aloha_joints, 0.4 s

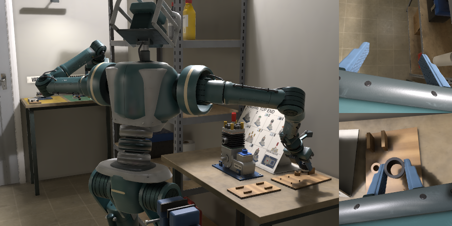R joints 78 74 -114 91 -145 32 78, 507 -505 67, 60 -21 -77, -34 -94 0, 32. L joints 122 101 -86 126 -115 105 59, 339 530 422, 46 49 -74, 72 -69 0, 95. Torso joints 418. Base. Camera -1178 -864 612, 83 52 -18, 53 -85 -1
[2.124, 1.763, -1.498, 2.199, -2.002, 1.830, 1.022, 0.86, 1.357, 1.297, -1.989, 1.597, -2.527, 0.555, 1.354, 0.30, 0.418, 0.000, 0.000, 0.000]

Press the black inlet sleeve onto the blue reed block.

[2.124, 1.763, -1.498, 2.199, -2.002, 1.830, 1.022, 0.86, 1.477, 1.411, -1.932, 1.914, -2.392, 0.699, 1.083, 0.17, 0.418, 0.000, 0.000, 0.000]
